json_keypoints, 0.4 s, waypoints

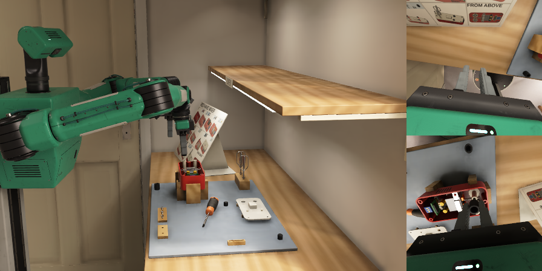R 529 161 163, 6 2 -100, -11 99 1, 20. L 462 398 178, -1 0 -100, 9 -100 0, 22. Base. Camera 595 -1499 577, 0 98 -21, 100 -1 -1
{"right": {"points": [521.7, 158.7, 282.7, 531.5, 140.9, 162.8, 527.3, 180.2, 163.1]}, "left": {"points": [462.7, 397.7, 298.4, 463.6, 376.8, 178.4, 459.9, 418.6, 178.4]}, "base": [0.0, 0.0, 0.000]}

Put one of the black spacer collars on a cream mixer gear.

{"right": {"points": [521.1, 159.4, 276.8, 529.9, 151.2, 157.0, 527.8, 171.1, 157.1]}, "left": {"points": [462.4, 397.6, 298.4, 463.4, 376.8, 178.4, 459.7, 418.6, 178.4]}}
